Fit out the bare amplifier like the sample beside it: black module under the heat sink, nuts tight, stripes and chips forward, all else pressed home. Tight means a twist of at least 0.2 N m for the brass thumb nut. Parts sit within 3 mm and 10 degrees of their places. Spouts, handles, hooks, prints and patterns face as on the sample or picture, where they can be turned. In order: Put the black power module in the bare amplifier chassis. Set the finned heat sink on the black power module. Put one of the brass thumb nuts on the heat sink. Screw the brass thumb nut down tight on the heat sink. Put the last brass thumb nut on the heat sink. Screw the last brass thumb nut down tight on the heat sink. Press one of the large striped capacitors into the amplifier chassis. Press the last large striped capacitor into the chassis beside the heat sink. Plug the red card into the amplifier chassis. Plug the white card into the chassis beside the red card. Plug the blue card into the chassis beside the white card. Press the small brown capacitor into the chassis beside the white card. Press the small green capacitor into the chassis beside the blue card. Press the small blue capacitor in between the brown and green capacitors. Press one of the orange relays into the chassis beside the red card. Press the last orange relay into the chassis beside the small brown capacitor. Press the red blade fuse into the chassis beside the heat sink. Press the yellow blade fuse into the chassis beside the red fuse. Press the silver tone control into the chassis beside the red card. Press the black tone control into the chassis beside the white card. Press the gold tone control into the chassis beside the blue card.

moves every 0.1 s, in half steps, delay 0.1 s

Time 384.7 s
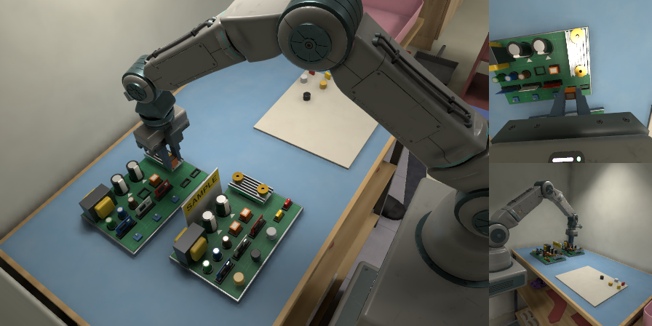C549 R444672398500600500561500579018e518573370

R419534458500494502500
R439542469
R464540482500498502500
R484534491
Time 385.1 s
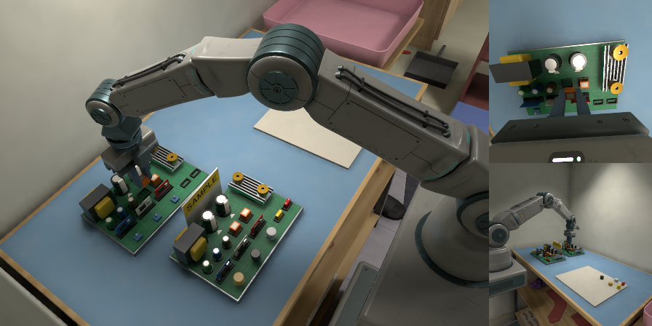C549 R428679390500600500558500581018e507587367

R496522499
R500512502
hold
R500500500
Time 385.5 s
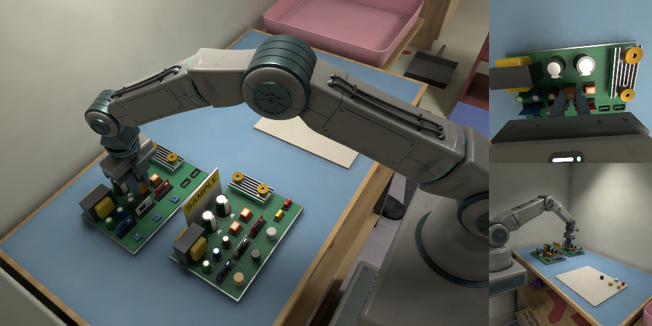C549 R427683390500600500558500582018e505591367

R500500500
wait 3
R500504500
R500510500
R500514500
R500514500
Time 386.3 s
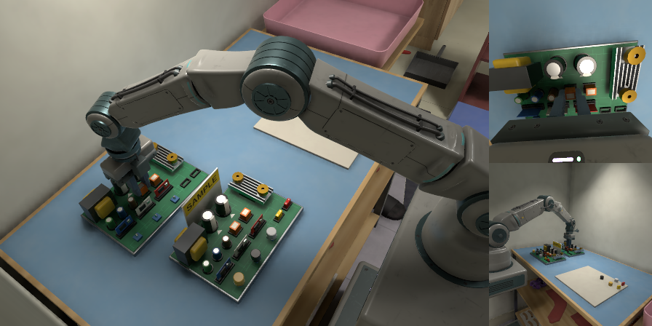C549 R427684390500600500558500582018e505592367

R502510500
R502508500
R500506500
hold
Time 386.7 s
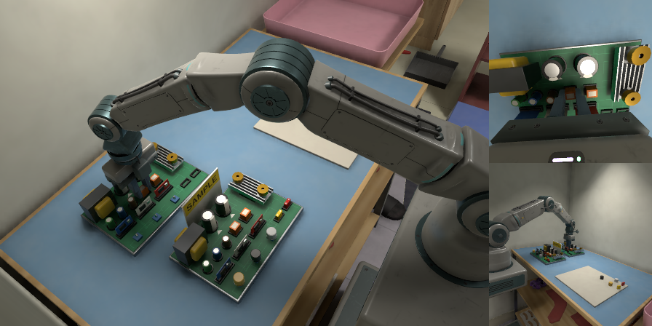C549 R427686390500600500558500582018e505593367

hold
R500512500
R500520500
R500528500
R500534500
